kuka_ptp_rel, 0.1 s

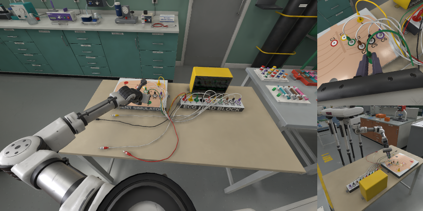R joints -60 85 99 111 -68 -38 -22, 821 -74 914, 55 -47 -69, -63 -78 3, 11. Torso joints 673. Base. Camera 248 -17 1464, 66 -15 -74, -22 -98 0

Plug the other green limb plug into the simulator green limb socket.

PTP_REL {A1 -0.04, A2 -0.05, A3 0.03, A4 0.02, A5 0.05, A6 0.01, A7 0.01}
GRIP(0.2)
